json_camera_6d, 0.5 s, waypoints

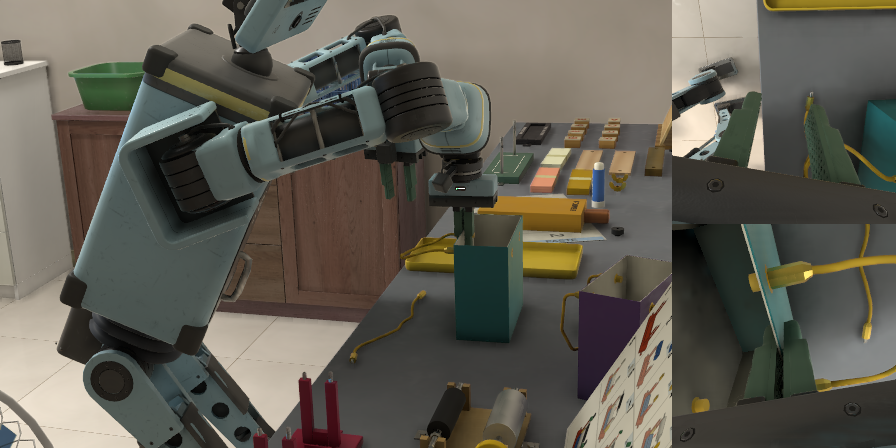R 224 35 1794, 6 95 29, -95 -3 30, 3. L 122 -59 1959, 13 91 40, 85 10 -52, 36. Base. Camera 714, -5 -95 -29
{"right": {"position": [0.224, 0.035, 1.794], "rotation": [-0.295, 0.297, -0.908, -0.953, -0.030, 0.300], "gripper": 0.003}, "left": {"position": [0.122, -0.059, 1.959], "rotation": [0.512, -0.405, 0.757, 0.849, 0.105, -0.518], "gripper": 0.036}, "base": [0.000, 0.000, 0.000]}

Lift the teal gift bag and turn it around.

{"right": {"position": [0.228, -0.035, 1.760], "rotation": [-0.070, 0.296, -0.953, -0.996, 0.036, 0.085], "gripper": 0.000}, "left": {"position": [0.122, -0.059, 1.959], "rotation": [0.512, -0.405, 0.757, 0.849, 0.105, -0.518], "gripper": 0.036}, "base": [0.000, 0.000, 0.000]}
